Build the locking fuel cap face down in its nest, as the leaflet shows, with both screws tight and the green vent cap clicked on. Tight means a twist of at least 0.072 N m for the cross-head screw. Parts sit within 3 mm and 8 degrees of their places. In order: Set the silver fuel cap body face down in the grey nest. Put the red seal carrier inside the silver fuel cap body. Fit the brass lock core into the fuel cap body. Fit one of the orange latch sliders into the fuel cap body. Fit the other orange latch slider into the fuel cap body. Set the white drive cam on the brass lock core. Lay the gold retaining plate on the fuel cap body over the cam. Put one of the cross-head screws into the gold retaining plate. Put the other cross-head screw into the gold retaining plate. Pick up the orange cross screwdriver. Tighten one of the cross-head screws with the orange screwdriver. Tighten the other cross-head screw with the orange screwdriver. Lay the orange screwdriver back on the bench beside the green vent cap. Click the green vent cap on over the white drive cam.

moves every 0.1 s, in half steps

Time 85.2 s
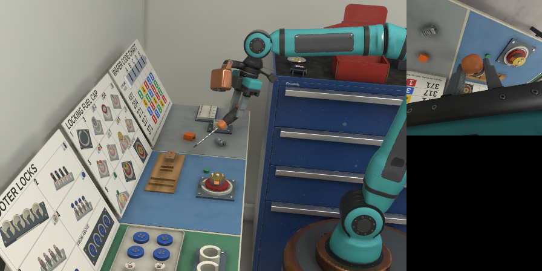C524 R534659658481598490552501414032

R444426459537436453500
R443434443542436458500
R446442426545438461500
R449450410548438467500
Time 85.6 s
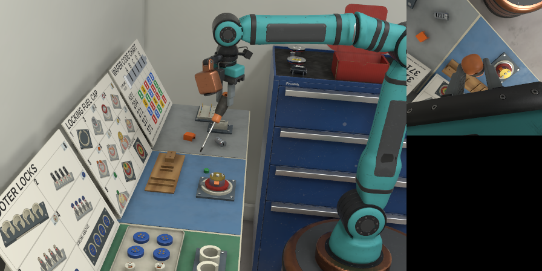C524 R524648649507599511580501440032

R455460398550438473500
R464468388550438477500
R476478385548442483500
R488486393543450487500
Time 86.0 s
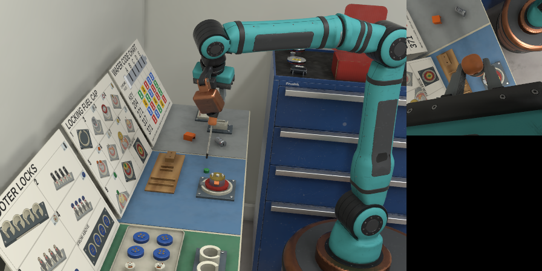C524 R518643634512591539595501469032

R497494406536458493500
R502500424530466496500
R505504436525472498500
R508506444521476499500
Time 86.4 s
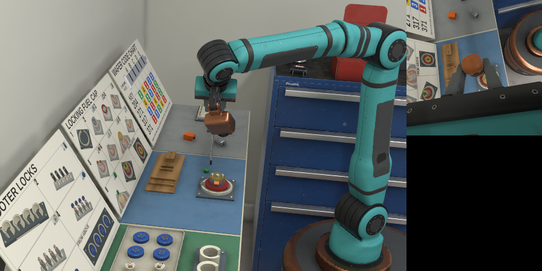C524 R517642618503580560600501494032

R509506451516480499500
R505504469
R504502486504494500500
hold
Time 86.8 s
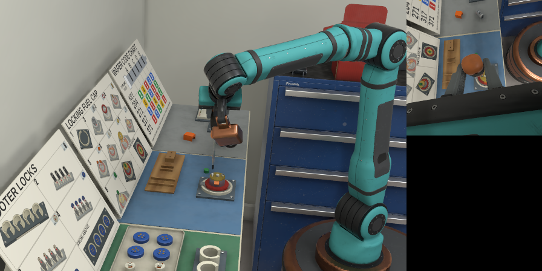C524 R518643610497574567600500504032

hold
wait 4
R503498503
hold
hold
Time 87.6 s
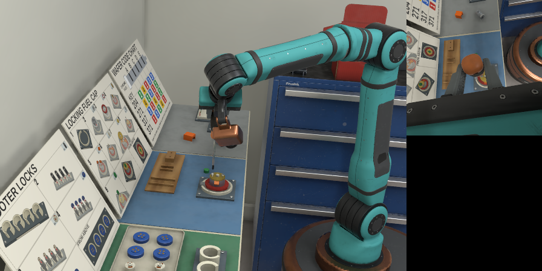C524 R518643610497574567600500505032

hold
R501506503500500500506
R501514503
R501520503
R502520501497500501500
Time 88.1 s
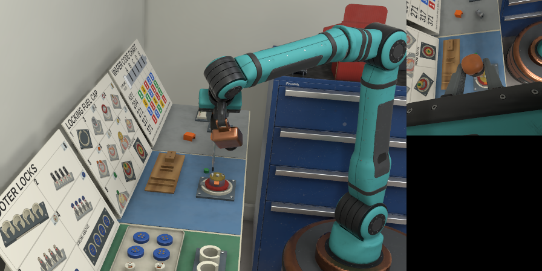C524 R518645611497574568600500505033

R502514501482500501500
R502506501467500500500
R502504501454500499500
R503504499449498496500
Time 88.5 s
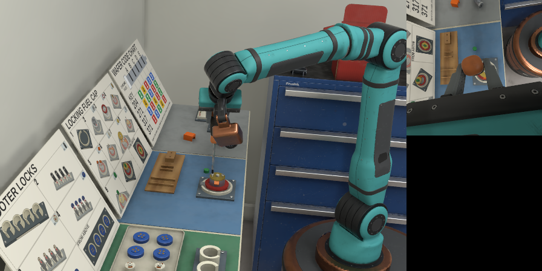C524 R518647610497580559600501504033

R501504498448498498500
R501504498448498498500
R501502498448500498500
R503502499448500498506
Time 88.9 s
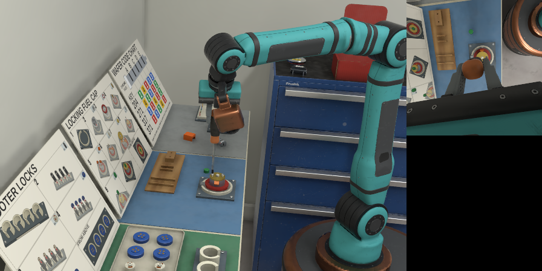C524 R518648610497594534600501505032

R501502498448500498500
R501500498452500500500
R501500498465500499500
R501500498479500501500
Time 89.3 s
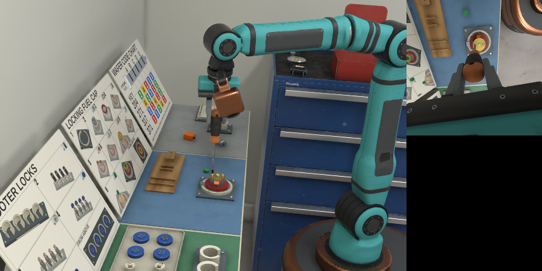C524 R518648610500600504600500505032

hold
hold
hold
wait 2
R503502499500500500490
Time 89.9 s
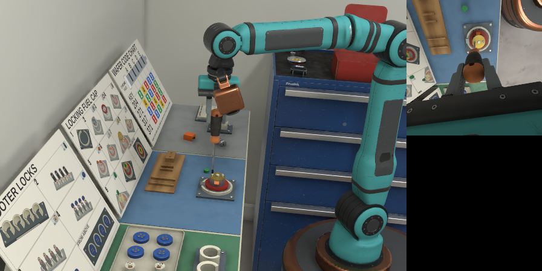C524 R518648610500600500600500505031

R503502499502506501500
R503504499502542501500
R500504500502582501500
R499504502500614500500
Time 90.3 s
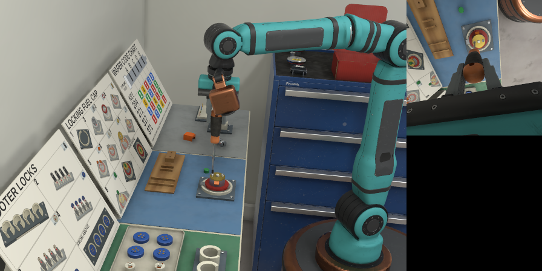C524 R518648609500600501599501485031

R499504502500626500500
R501504503500628500500
R502504501500628500500
R502504501500628500500
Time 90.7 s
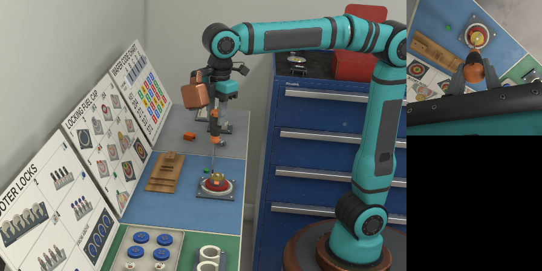C524 R518648610501600501563500423031

R502504501500630500500
R502504501500630500500
R503502503500628500500
R504502502500628500500
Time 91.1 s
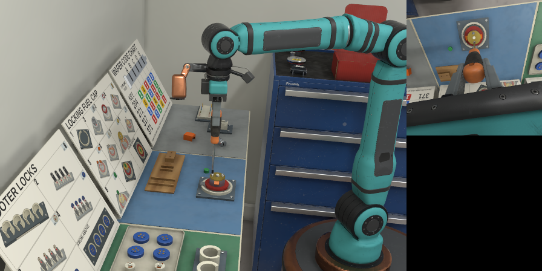C524 R517648610501600500493500400031

R504502502500628500500
R504502502501628498500
R502502501501628498500
R502502501501628498500
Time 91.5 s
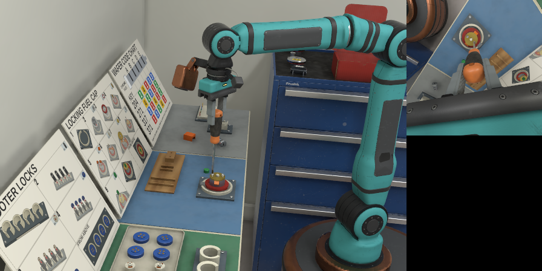C524 R518648610501600499427500432031

R503502499501628498500
R504502500500628500500
R504502500500630500500
R504502500500630500500
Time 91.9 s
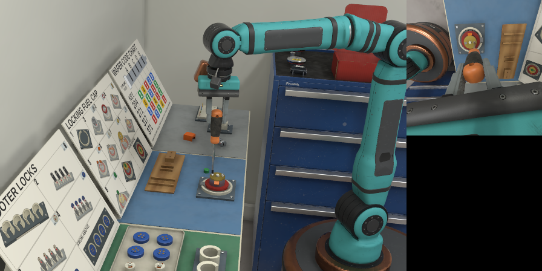C524 R518648610500600499400500500031

R503502499501622498500
R502502501501586498500
R502502501500546500500
hold
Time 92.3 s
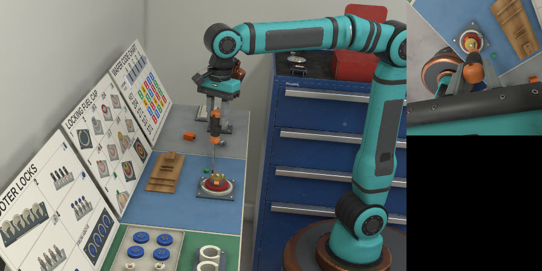C524 R518648610500600499416501554031

hold
hold
R502496501
R502492501500492500500
R502490501500454500500
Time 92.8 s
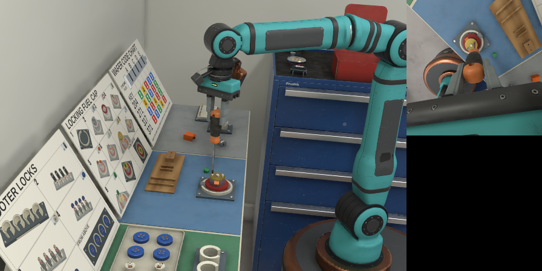C524 R518648610500600499416501554031

R502492501500408500500
R500494500500374500500
R499496502500362500500
R499496502499360502500
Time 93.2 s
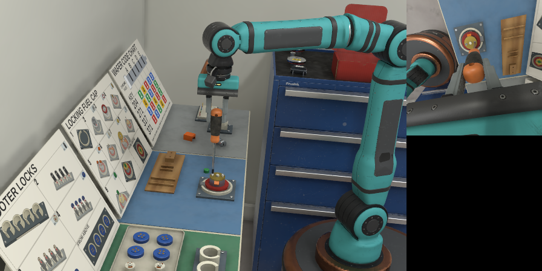C524 R518648610501600499400501496031

R502498501499360502500
R502498501499360502500
R503498499499360502500
R500496500499360502500
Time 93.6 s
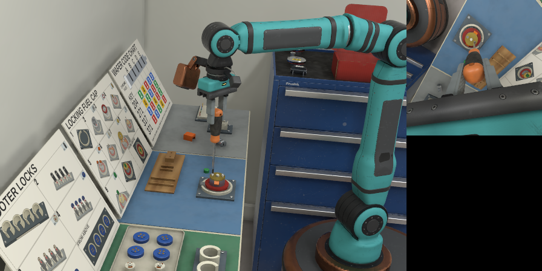C524 R518648610502600500428501430031

R501496498499358502500
R500496500500358500500
R503498499500358500500
R502498501500360500500
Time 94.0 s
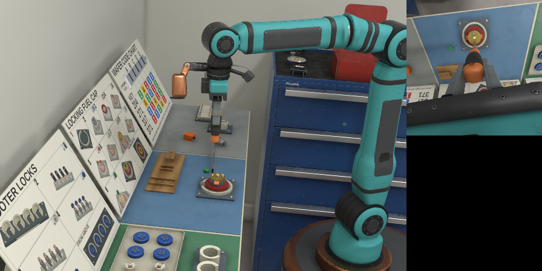C524 R517647610501600501514501401031

R503498499500360500500
R503496499500360500500
R503498499498360499500
R504498502498358499500
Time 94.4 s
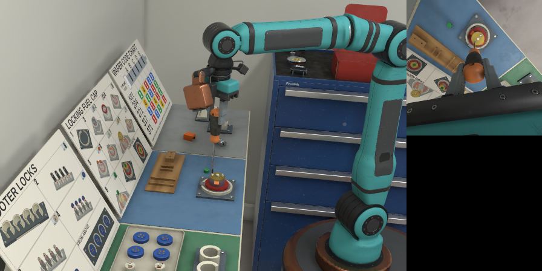C524 R518647609500600502582501443031

R504498502498358499500
R504496502500358500500
R504496502500360500500
R504498502500360500500
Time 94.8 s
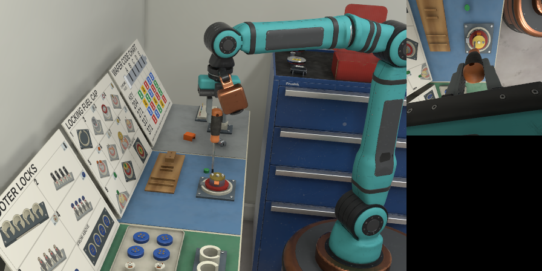C524 R518647609499600501599500513031

R504498502500360500500
R502498501500360500500
R502498501502368501500
R502502501502404501500
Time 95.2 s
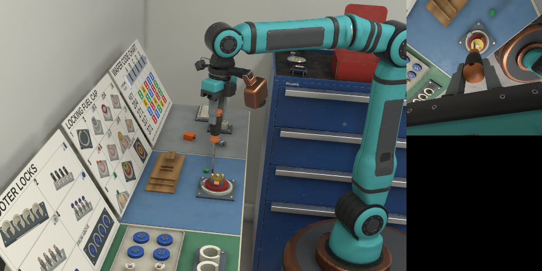C524 R518648610499600500550501587031

R502506501500454500500
R502506501500524500500
R502504501500580500500
R500504500500620500500
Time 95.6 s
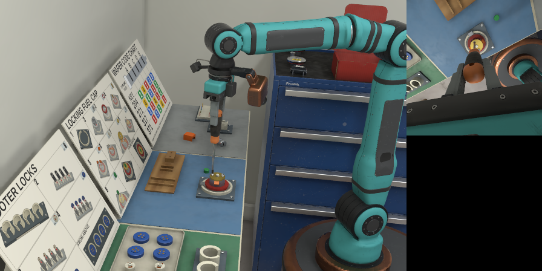C524 R518648610499600500539501592031

R500504500500636500500
R500502500500640500500
R502502501500642500500
R502502501500642500500
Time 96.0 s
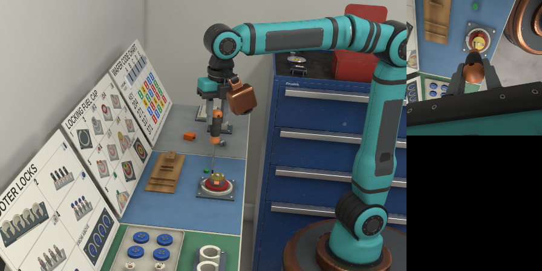C524 R518648609500600501596500529031

R502502501500644500500
R501502503500642500500
R501502503500642500500
R501502503500642500500
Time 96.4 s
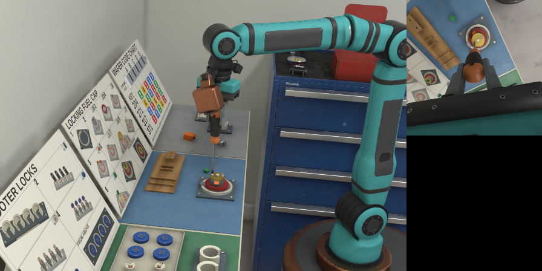C524 R518648610500600501586500448031

R501502503500644500500
R502502501500644500500
R502502501501644498500
R502502501501642498500
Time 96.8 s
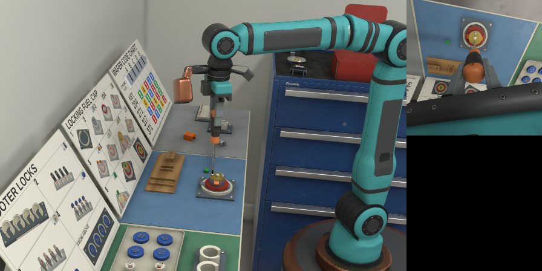C524 R518648610501600500529500404031

R502502501501642498500
R504502502500642500500
R504502502500644500500
R504502502500644500500
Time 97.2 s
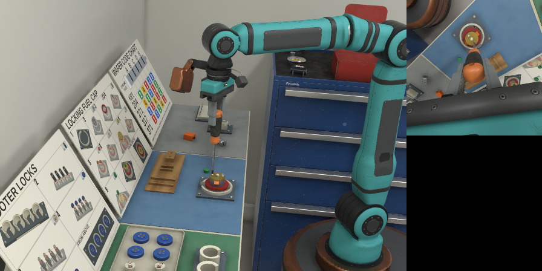C524 R518648610501600499440500420031

R502502501501644498500
R502502501501642498500
R502502501501642498500
R504502500500642500500
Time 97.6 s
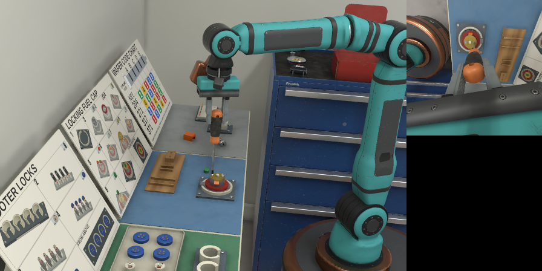C524 R518648610501600499402500480031

R504502500500640500500
R503502499500606500500
R502502501501560498500
hold
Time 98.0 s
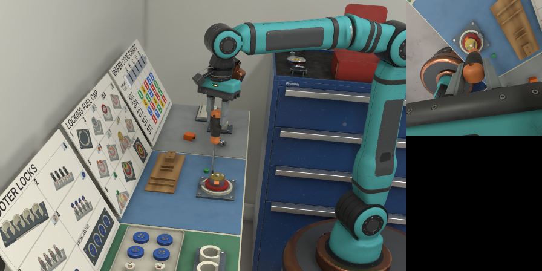C524 R518648610500600499415500553031

hold
R502502501500502500500
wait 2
R502498501
R502492501500498500500
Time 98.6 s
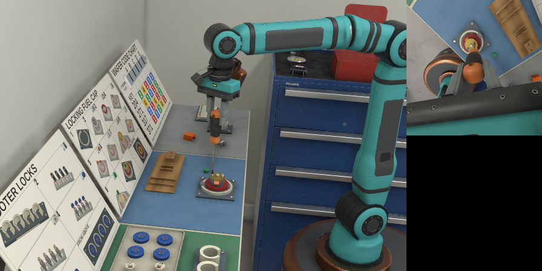C524 R518648610500600499417501555031

R502490501500462500500
R502490501500418500500
R502494501500378500500
R501498503500364500500
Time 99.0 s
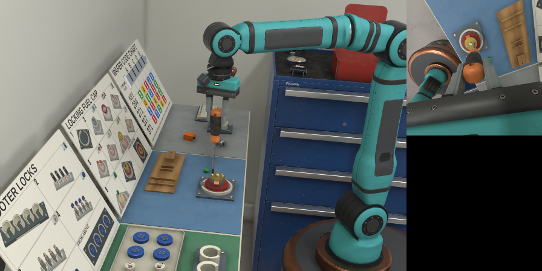C524 R518648610501600499402501521031

R501498503499360502500
R500498500499360502500
R500496500499358502500
R501496498499358502500
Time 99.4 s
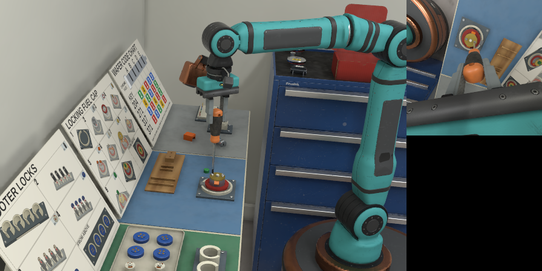C524 R518648610501600499419501442031

R502496501499358502500
R502498501499360502500
R502498501500360500500
R501498498500360500500
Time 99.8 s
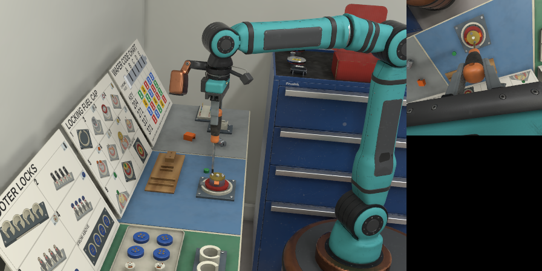C524 R518648610501600501488501401031

R501496498500358500500
R503496499500358500500
R504496500500360500500
R504498500498360499500
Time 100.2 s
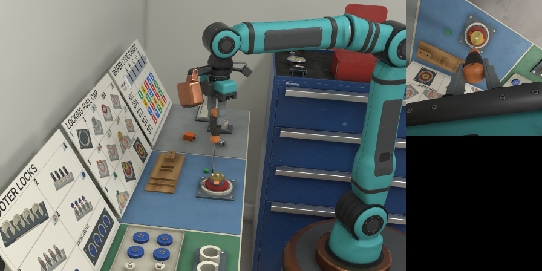C524 R518648610501600502558501418031

R502498501498360499500
R502498501500358500500
R502498501500358500500
R504498500500358500500
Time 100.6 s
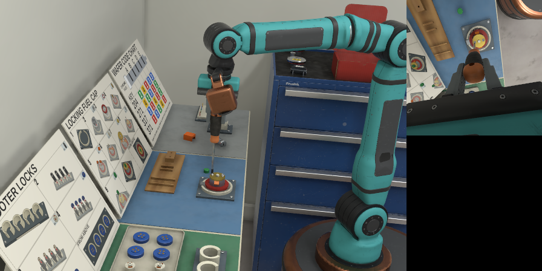C524 R518648609499600501600501498031

R504498502500360500500
R504498502500360500500
R504496502500360500500
R502498501500364500500
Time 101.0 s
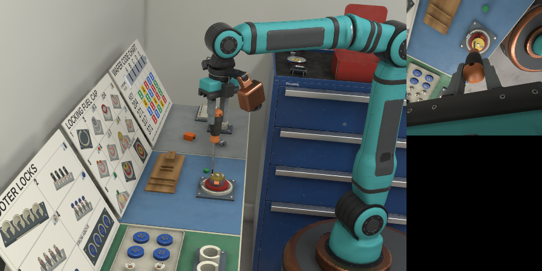C524 R518648610499600500569501573031

R502500501500396500500
R502506501
R502506501502510501500
R502504501500570500500
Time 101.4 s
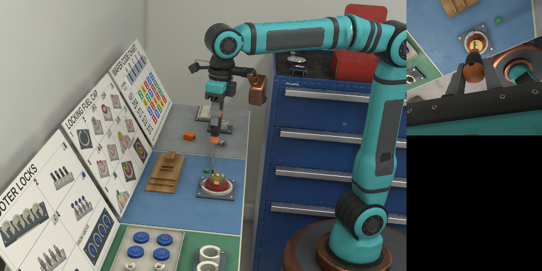C524 R518648610499600500530501595031

R500504500500612500500
R500504500500634500500
R500502500500640500500
R502502501500642500500
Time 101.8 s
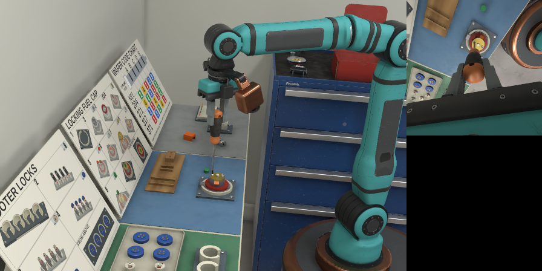C524 R518648609499600501586500551031

R502502501500642500500
R502502501500642500500
R501502503500644500500
R501502503500644500500
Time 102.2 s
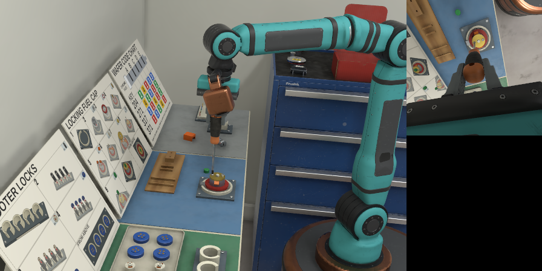C524 R518649609500600501596500471031

R501502503500644500500
R501502503500642500500
R502502501500642500500
R502502501500642500500
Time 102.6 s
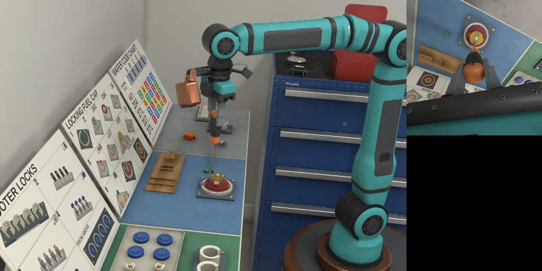C524 R518649610501600500543500410031

R502502501500642500500
R502502501500642500500
R502502501500644500500
R502502501501644498500
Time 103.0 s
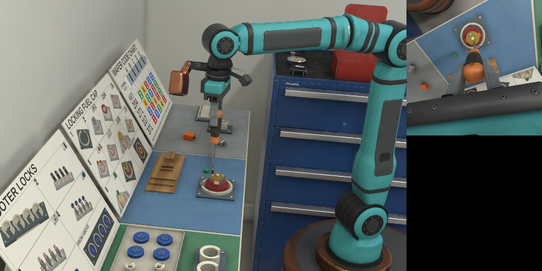C524 R518649610501600499462500408031

R502502501501644498500
R504502502500642500500
R504502502500642500500
R504502502500642500500
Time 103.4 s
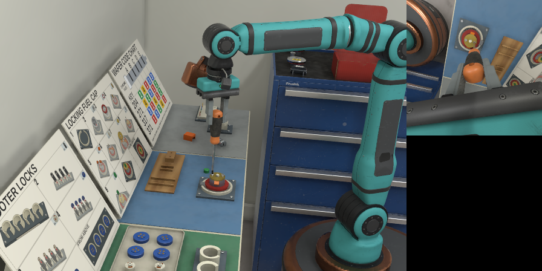C524 R518649610500600499406500466031

R502502501501642498500
R503502499501642498500
R503502499501614498500
R502502501500570500500
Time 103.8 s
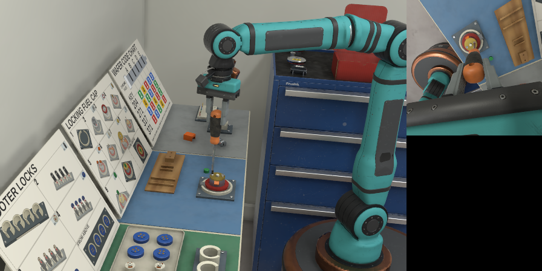C524 R518649610500600499410500545031

R502502501
hold
hold
R502500501
R502496501
